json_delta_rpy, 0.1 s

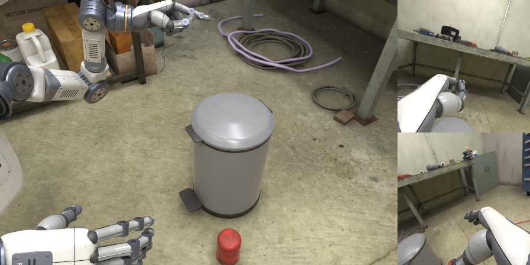R 426 -55 621, 12 82 -56, 99 -4 15, 96, tips 15 -12 123, 21 106 124, 4 106 125, -13 107 122, -28 104 102. L 393 418 650, 85 -15 -51, -36 -86 -35, 0, tips 33 -78 95, 28 -107 124, 5 -40 64, -10 -38 59, -22 -37 55. Camera 623 -265 1038, -21 69 -69, 96 29 0

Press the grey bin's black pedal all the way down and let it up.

{"left": {"position": {"x": -6.2, "y": 5.1, "z": -21.0}, "rotation": {"roll": -1.6, "pitch": 2.4, "yaw": 0.0}}}
